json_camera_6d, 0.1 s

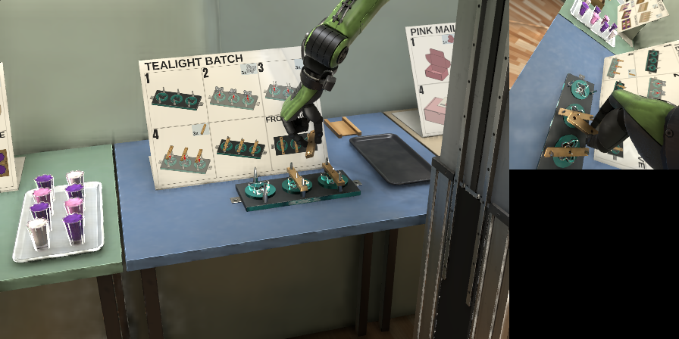R 122 -64 1326, 40 74 54, -90 23 36, 5, tips 15 33 124, 15 61 125, 7 44 71, -10 40 63. Base. Camera 648, -3 -90 -44
{"arm": {"position": [0.122, -0.064, 1.326], "rotation": [-0.147, 0.628, -0.764, -0.905, 0.227, 0.361], "gripper": 0.005, "thumb": [0.015, 0.033, 0.124], "index": [0.015, 0.061, 0.125], "middle": [0.007, 0.044, 0.071], "ring": [-0.010, 0.040, 0.063]}, "base": [0.000, 0.000, 0.000]}

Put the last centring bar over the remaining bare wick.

{"arm": {"position": [0.092, -0.056, 1.315], "rotation": [-0.025, 0.576, -0.817, -0.948, 0.246, 0.203], "gripper": 0.002, "thumb": [0.015, 0.035, 0.124], "index": [0.015, 0.060, 0.125], "middle": [0.007, 0.044, 0.071], "ring": [-0.010, 0.040, 0.063]}, "base": [0.000, 0.000, 0.000]}
